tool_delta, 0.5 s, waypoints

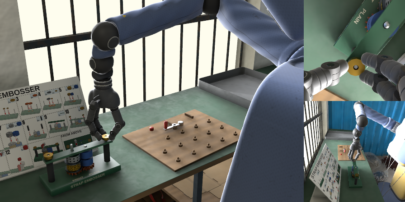R -162 628 1157, 0 100 -1, -93 1 37, 18, tips 0 -21 177, 15 20 177, -15 19 178. Camera 1581, 0 40 92, 100 0 0

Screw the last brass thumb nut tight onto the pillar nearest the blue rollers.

R499502499500500444510t500494500i500505500m500506500
